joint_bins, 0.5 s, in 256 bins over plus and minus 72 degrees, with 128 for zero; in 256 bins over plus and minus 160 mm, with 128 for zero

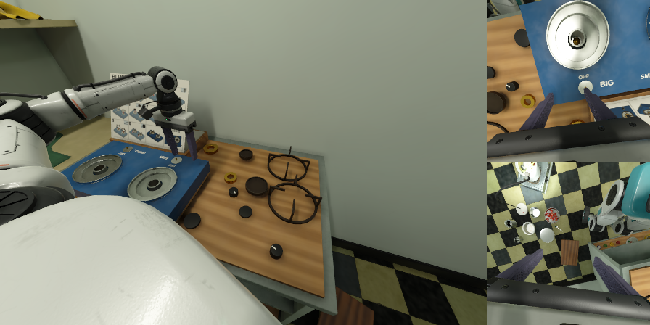R joints 114 103 -83 141 -69 113 -139, 220 -381 211, 0 0 -100, 0 100 0, 128. L joints 78 91 -73 97 91 -95 26, 362 540 135, -1 0 -100, -34 94 0, 76. Torso joints 362. Base. Head 40 41. Camera 134 54 519, 57 48 -66, 64 -76 0

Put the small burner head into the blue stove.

128 128 128 128 128 128 128 255 133 91 129 100 119 123 150 160 127 128 128 128 128 128
